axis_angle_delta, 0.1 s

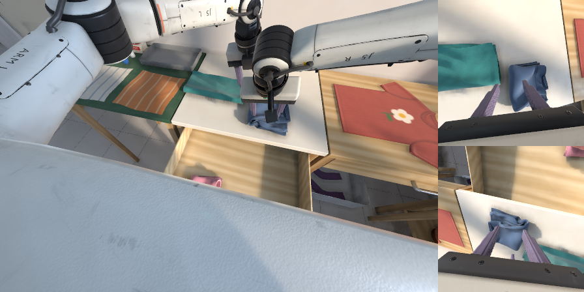R 505 -50 906, 40 -17 -90, 0 98 -18, 64. L 620 9 902, 18 -23 -96, 0 -97 23, 65. Base. Head 14 60. Camera 134 17 1275, 48 12 -87, 25 -97 0

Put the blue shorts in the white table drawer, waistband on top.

right position: 1.6 1.5 -0.7; rotation: -0.73 -0.61 0.31 1.7
left position: 1.5 -1.9 -0.7; rotation: 0.10 -0.99 0.07 0.7
base: 0.0 0.0 0.0
head: -0.1 -0.1
